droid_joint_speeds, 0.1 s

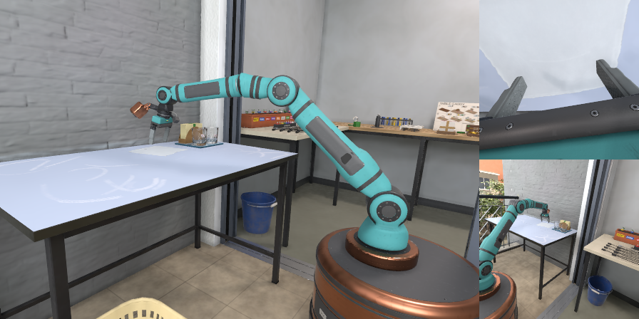R joints -10 41 57 0 67 0, 1079 183 803, 25 4 -97, -18 98 -1, 104. Base. Camera 30 1199 1015, 49 -85 -20, -86 -51 4

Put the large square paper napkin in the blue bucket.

[0.00, 0.01, 0.14, 0.00, -0.15, 0.00, 0.05, 0.000, 0.000, 0.00]
